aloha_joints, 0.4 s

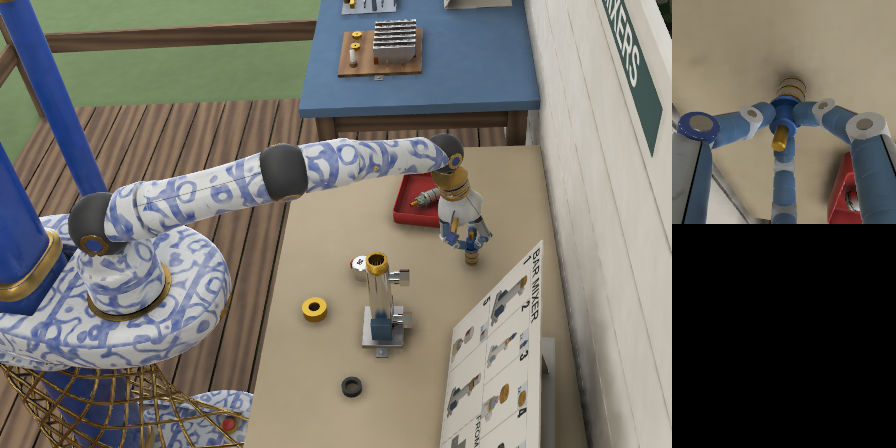R joints -12 73 41 51 -47 55 -101, 659 324 66, 20 10 -98, -85 52 -12, 18, tips 0 -17 146, 15 8 145, -15 9 145. Torso joints 539. Base. Camera 800 -828 1227, -26 68 -68, 96 25 -11
[-0.217, 1.274, 0.709, 0.894, -0.825, 0.968, -1.764, 0.13, 0.000, -0.017, 0.146, 0.015, 0.008, 0.145, -0.015, 0.009, 0.145, 0.539, 0.000, 0.000, 0.000]

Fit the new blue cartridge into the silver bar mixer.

[-0.209, 1.252, 0.712, 0.918, -0.821, 0.970, -1.758, 0.02, 0.000, -0.005, 0.141, 0.002, 0.001, 0.139, -0.002, 0.001, 0.139, 0.539, 0.000, 0.000, 0.000]
